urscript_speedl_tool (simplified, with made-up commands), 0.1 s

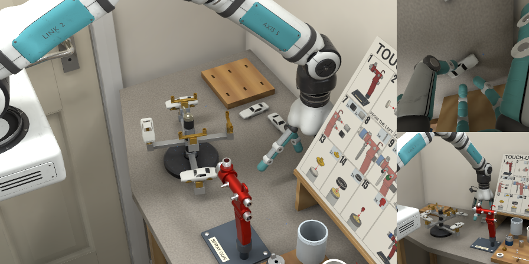R 196 983 1037, 0 100 0, 69 0 -72, 41, tips 0 -29 147, 112 -37 129, 16 23 147, -16 23 147, -113 -36 129. Base. Camera 1030, -3 66 75, 100 4 0

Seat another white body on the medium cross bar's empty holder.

speedl(in_tool([-0.001, 0.000, 0.067, 0.00, 0.00, 0.00]), a=5)
rq_move(190)
set_thumb([0.000, 0.000, 0.000])
set_index([0.000, 0.000, 0.000])
set_middle([0.000, 0.000, 0.000])
set_ring([0.000, 0.000, 0.000])
set_little([0.000, 0.000, 0.000])
set_base([0.000, 0.000, 0.00])
